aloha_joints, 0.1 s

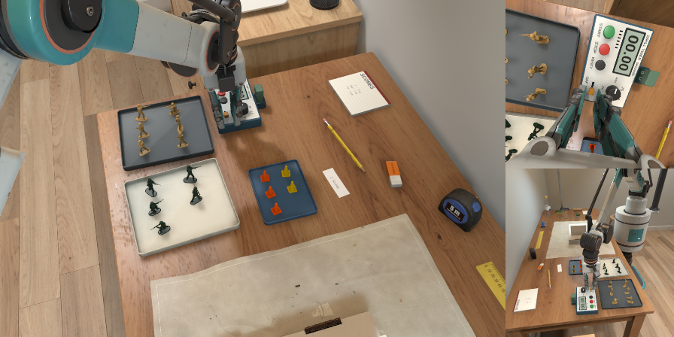R joints 37 65 132 0 90 147, 644 -457 804, 0 0 -100, -6 -100 0, 22. Torso joints 137. Camera -113 -318 1565, 61 -15 -78, -29 -96 -4
[0.642, 1.141, 2.309, 0.003, 1.570, 2.558, 0.18, 0.137]

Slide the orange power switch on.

[0.641, 1.139, 2.305, 0.003, 1.570, 2.559, 0.18, 0.137]
